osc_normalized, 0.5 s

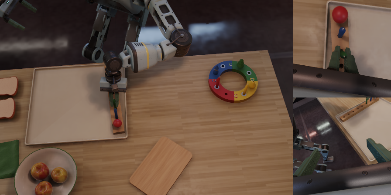R 441 -169 243, -11 82 -56, 99 15 2, 110. L 595 343 76, 39 15 -91, 36 -93 0, 11. Base. Camera 1291 867 1464, -48 -25 -84, -43 90 -2

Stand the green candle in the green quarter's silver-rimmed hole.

[0.000, 0.000, 0.000, 0.000, 0.000, 0.000, -1.00, -0.168, 0.186, 0.228, 0.000, -0.002, 0.115, 0.89, 0.000, 0.000, 0.000]
